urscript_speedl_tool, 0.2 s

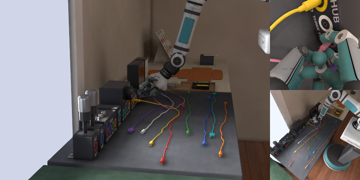R 46 482 2027, -63 77 13, -3 -20 98, 30, tips 0 19 118, 27 -7 147, 15 24 148, 17 -14 96, 23 8 75. Base. Camera 519, 0 21 98, 100 0 0

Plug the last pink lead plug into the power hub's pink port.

speedl(in_tool([0.000, 0.002, -0.023, 0.00, 0.00, 0.00]), a=5)
rq_move(201)
set_thumb([0.000, 0.000, 0.000])
set_index([0.000, 0.000, 0.000])
set_middle([0.004, -0.012, -0.005])
set_ring([0.000, 0.000, 0.000])
set_little([0.000, 0.000, 0.000])
set_base([0.000, 0.000, 0.00])
